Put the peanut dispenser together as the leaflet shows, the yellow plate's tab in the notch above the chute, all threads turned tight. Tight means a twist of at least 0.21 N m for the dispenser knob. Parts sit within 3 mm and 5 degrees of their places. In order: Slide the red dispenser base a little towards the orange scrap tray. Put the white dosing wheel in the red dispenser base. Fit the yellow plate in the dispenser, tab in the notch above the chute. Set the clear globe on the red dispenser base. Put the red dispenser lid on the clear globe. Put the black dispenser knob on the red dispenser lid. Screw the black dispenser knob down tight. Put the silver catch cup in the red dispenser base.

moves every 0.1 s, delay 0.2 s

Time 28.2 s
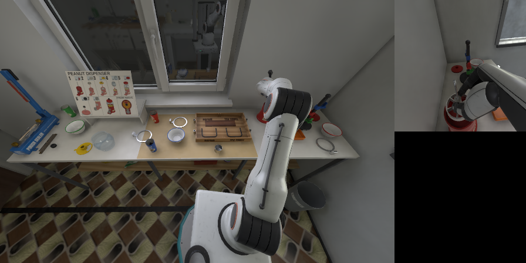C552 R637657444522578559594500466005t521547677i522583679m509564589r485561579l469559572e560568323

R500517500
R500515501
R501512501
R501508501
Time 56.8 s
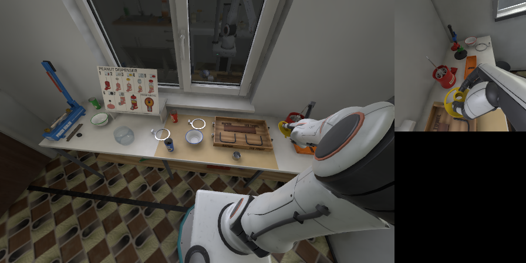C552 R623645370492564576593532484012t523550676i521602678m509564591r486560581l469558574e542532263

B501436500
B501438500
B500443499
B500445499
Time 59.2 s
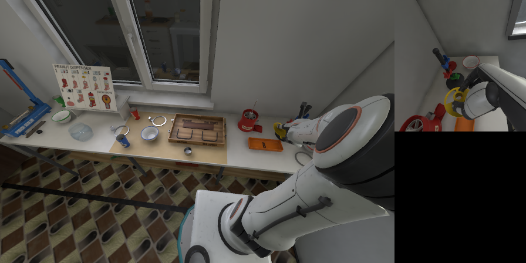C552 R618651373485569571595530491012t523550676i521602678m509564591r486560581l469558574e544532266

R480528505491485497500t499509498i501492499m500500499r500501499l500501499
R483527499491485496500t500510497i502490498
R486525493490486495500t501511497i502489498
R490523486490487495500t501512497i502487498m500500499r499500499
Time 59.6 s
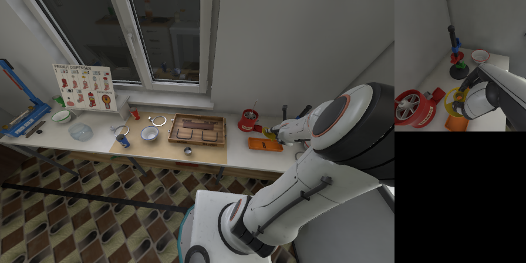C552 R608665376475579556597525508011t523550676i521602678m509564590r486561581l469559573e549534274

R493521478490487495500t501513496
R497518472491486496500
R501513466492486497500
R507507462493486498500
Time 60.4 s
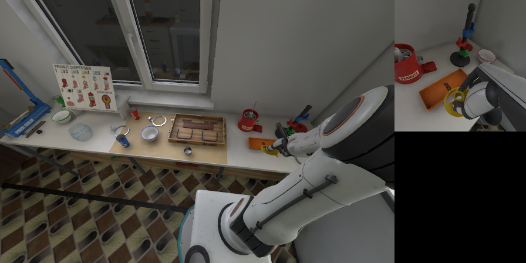C552 R607677355469592526589519541010t523551676i522602678m509564589r485561580l468559573e552534273

R511472523507488503500
R502470531508488507500
R497468536508487508500
R496468539508487508500
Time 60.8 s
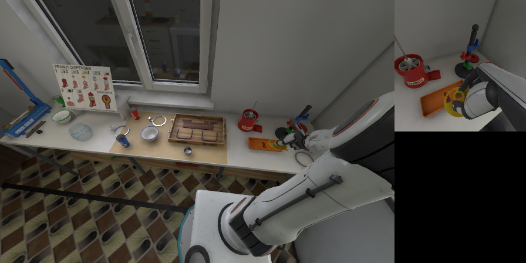C552 R616665359463589526578515561010t523551676i522602678m509564589r485561580l468559573e555535271

R496468542508487508500
R498469544508486507500
R500469545507486505500
R501470546506487504500
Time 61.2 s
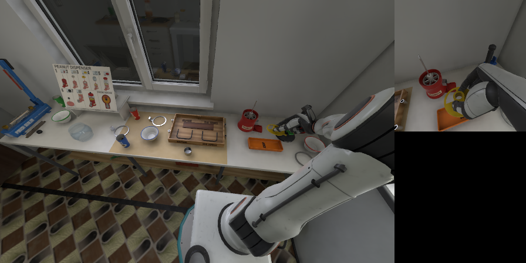C552 R614651376448582525562515577010t523551676i522602678m509564589r485561580l468559573e561537276

R502472547506488503500
R505474548507488502500
R507476548507489501500
R508477548507490499500
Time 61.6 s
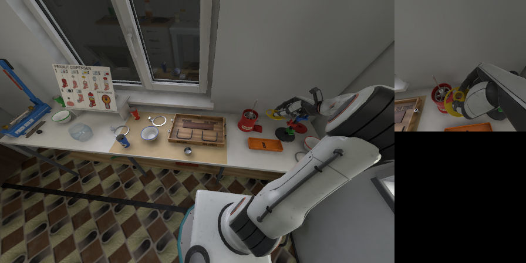C552 R614638396440577520544512589010t523551676i522602678m509564589r485561580l468559573e570544286

R509478548507491498500
R508482543507493498500
R507487532506495498500
R504491520504498498500
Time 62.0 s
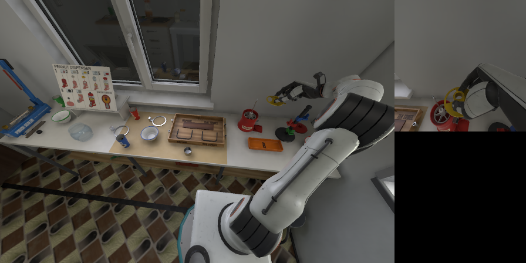C552 R619629416438577516529504596010t523551676i522602678m509564589r485561580l468559573e580556299

R501495510503500499500
R499497503
Rt501508498i501491499r500501499
Rt500504499i500495499
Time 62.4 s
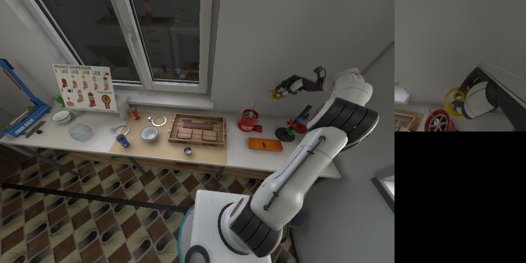C552 R620627423440578516525499597010t523551676i522602678m509564589r485561580l468559573e584564305

Rm500500501r500500501
Rl501499501
Rr500499501
R498498499
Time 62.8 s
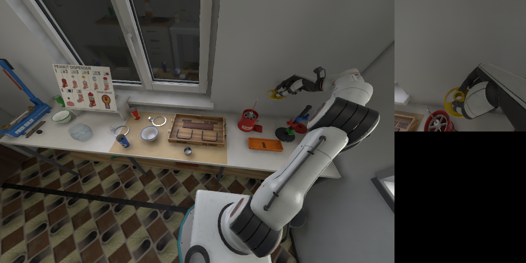C552 R620627423440578517526498597011t524550677i521602678m509564590r485561580l468559573e584564305

hold
hold
hold
R495499498500499500500
R489499497
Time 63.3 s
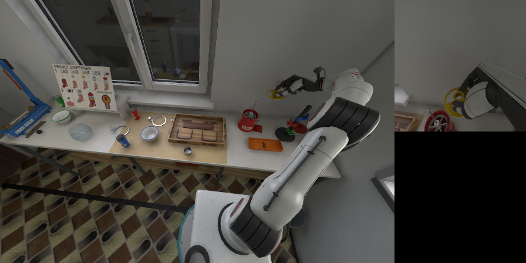C552 R620626423440578517526498597011t524550677i521602678m509564590r486560581l469558573e584564305

R481499496500498500500
R474498495500497500500
R470499495500496500500
R469499495499496500500
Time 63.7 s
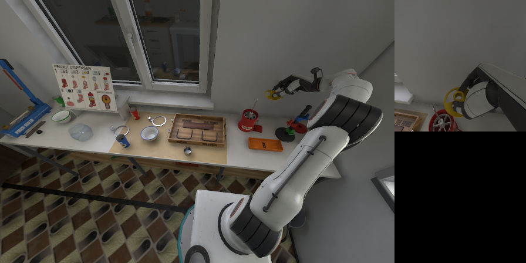C552 R615627422439578516523498597011t524550677i521602678m509564590r486560581l469558573e581561304

R469499495499496500500t500506498m500500501
R469499495500496500500t500507498i501493499
R472500495500497500500t500506498i501495499
R478502495499497500500i501494499
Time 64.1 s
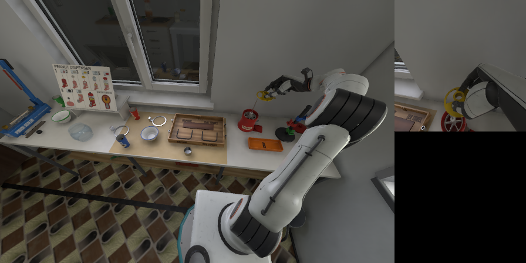C552 R601627421438578512518499598011t524550677i521602678m509564591r486560581l469558573e575555302

R486504497
R493507498500499500500
R497510498
R499513499
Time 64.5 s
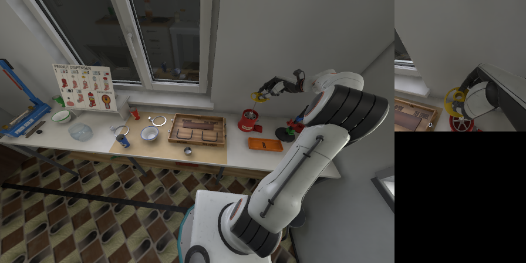C552 R593628419438578510515499599011t524550676i521602678m509564591r486560581l469558573e571552301

R500518499
R500522499
R500524499
R499525499
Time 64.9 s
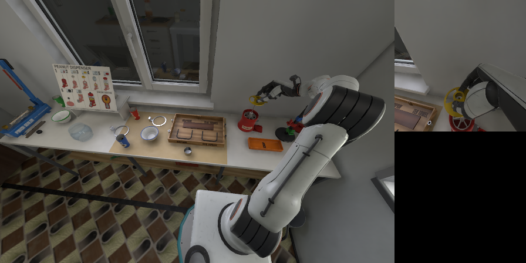C552 R593635419438578510514499599011t524550676i521602678m509564591r486560581l469558573e572553302

R499525499
R499526498t500508498i501492499m500500499
R500525499t500506498i501494499r500501499l501501499
R500524499t500507498i501492499
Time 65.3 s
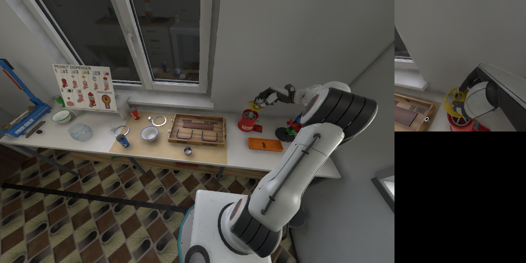C552 R593647419438578510514499599011t524550676i521602678m509564591r486560581l469558573e574556304

R500521499t499505498i500495499
R499518498t500507498i501493499
R499512499t500506499i501495500
R499506499i501495499l500499501
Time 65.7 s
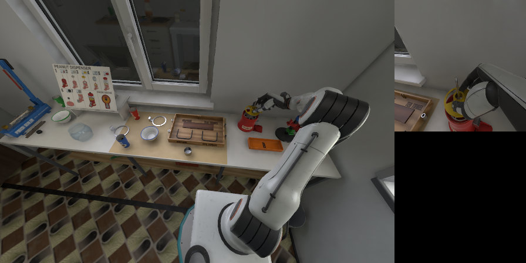C552 R593657419438578510514499599011t523550676i521602678m509564590r486561580l469559572e576560307

R500502499m500500501r500499501
Ri500494499
hold
hold
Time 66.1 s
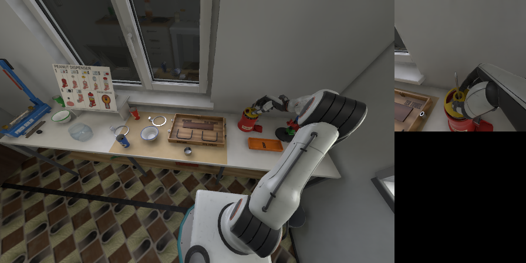C552 R593660419438578510515499599011t523550677i522602678m509564591r486560581l469559573e577561308

R499499500
R499501500499501500500
R499502500
R499503499
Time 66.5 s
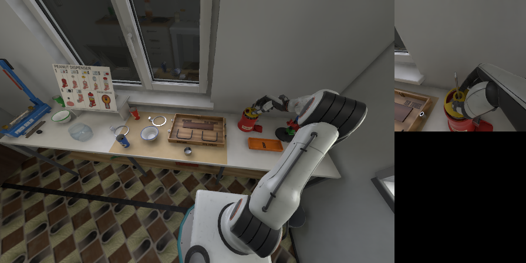C552 R593660419438578510515499599011t523550677i521602678m509564591r486560581l469558573e577561308

R499505499
R499506499
R499506499
R499506499
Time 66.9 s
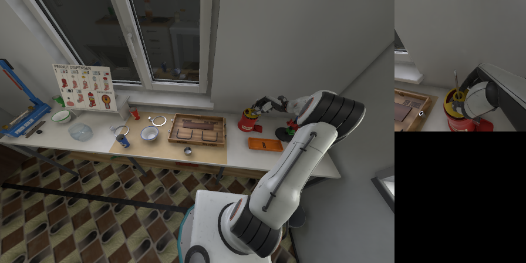C552 R593662419438578510515500599011t523550677i521602678m509564591r486560581l469558573e577562309

R500507499
R500506499
R500506499
R499505499
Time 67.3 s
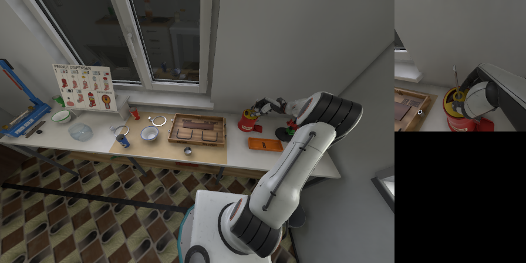C552 R593665419438578510515500599011t523550677i521602678m509564591r486560581l469558573e578563310

R499504499
hold
R500500499
hold
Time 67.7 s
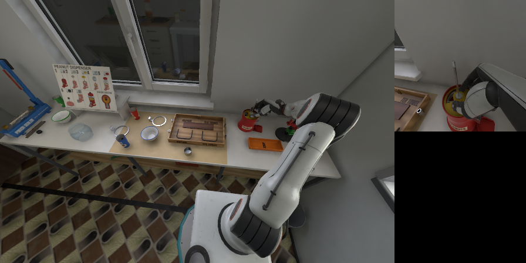C552 R593668419438578510515500599011t523550677i521602678m509564591r486560581l469558573e579565310

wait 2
R499499502t500503499i501497500
R499499504t499500500i500499500
R500499504t500499500i500501500
R500499504t500501500i500501500
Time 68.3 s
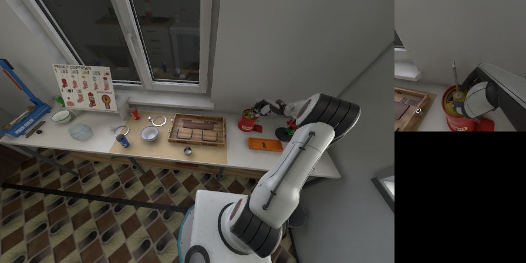C552 R593668420438578510516500599012t523550677i521602678m509564591r486560581l469558573e579565311

Rt500502499i500502500
Rt500502499i500502500
Rt500494499i500508500m500499504r500499503l500499502
R499500500t499486498m500499508l501497504
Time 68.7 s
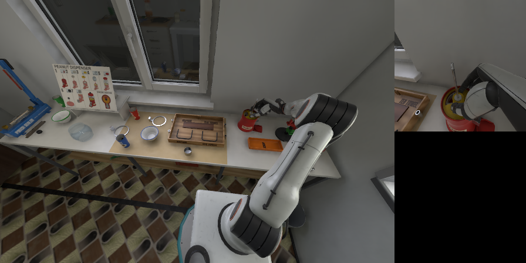C552 R593668421438578509515500599017t523544678i521603678m509564591r486560581l469558573e579566312

Rt498483498i500504500m500500509r500498509l501498508
Rt498490499m500500508l501499506
Rt499498500i500498500m500499507r500499508l501500507
Ri500495500
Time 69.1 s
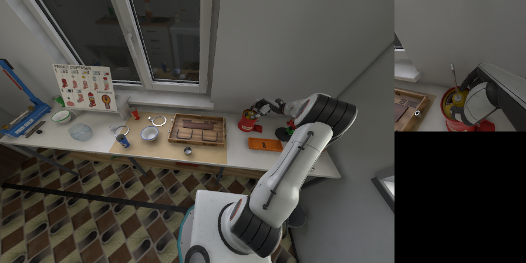C552 R593668421438578510515500599033t522532676i521609678m509563599r486558586l469556578e579566312

Rt500500501
Ri500495500
Rt500504500m500500499r500500499l500500499
R500499499t500506499i501496499m500500496r500500497l500500497
